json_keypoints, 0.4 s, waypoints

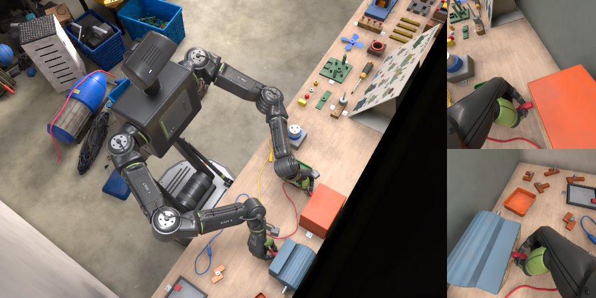R 627 -189 62, 49 28 -82, -5 -94 -35, 0, tips 15 38 123, 16 59 125, 7 45 63, -10 43 56, -22 42 50. L 625 84 63, 40 -31 -86, 1 -94 34, 0, tips 14 -38 123, 16 -59 126, 7 -45 63, -10 -43 56, -22 -42 51. Base. Camera 794 -501 1492, -34 35 -87, 83 55 -10
{"right": {"points": [567.6, -223.1, 161.1, 627.3, -179.9, 65.9, 626.3, -198.6, 58.9], "thumb": [15.0, 38.4, 123.4], "index": [15.6, 59.4, 125.2], "middle": [6.5, 44.9, 62.8], "ring": [-9.9, 43.3, 55.7], "little": [-22.0, 42.2, 50.5]}, "left": {"points": [577.6, 121.6, 166.3, 625.4, 75.0, 66.1, 625.2, 93.8, 59.2], "thumb": [13.7, -38.2, 123.0], "index": [15.6, -59.3, 125.6], "middle": [6.6, -44.9, 63.0], "ring": [-10.0, -42.8, 56.1], "little": [-21.8, -41.9, 51.1]}, "base": [0.0, 0.0, 0.000]}

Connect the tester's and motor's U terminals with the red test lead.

{"right": {"points": [570.3, -223.3, 162.1, 629.8, -180.3, 66.7, 628.8, -199.0, 59.7], "thumb": [14.7, 35.9, 123.5], "index": [15.1, 61.6, 125.2], "middle": [6.5, 45.1, 63.5], "ring": [-10.0, 43.5, 55.4], "little": [-21.6, 42.2, 50.4]}, "left": {"points": [578.1, 121.9, 166.4, 625.9, 75.4, 66.2, 625.6, 94.2, 59.3], "thumb": [13.6, -35.8, 123.1], "index": [15.2, -61.5, 125.6], "middle": [6.6, -44.9, 63.6], "ring": [-10.0, -42.9, 55.7], "little": [-21.4, -41.9, 51.2]}}
